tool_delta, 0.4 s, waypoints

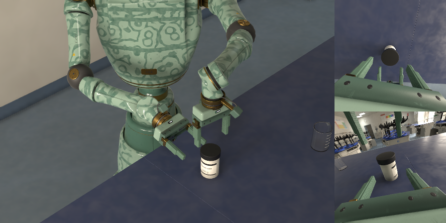R 52 1157 1312, 68 25 -69, -71 -1 -70, 85. L 106 1068 1264, 0 100 -1, -83 -1 -56, 92. Camera 1218, -1 61 79, 100 2 0

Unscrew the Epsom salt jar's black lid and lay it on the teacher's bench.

R498495576499499500500 L497499558500500502500
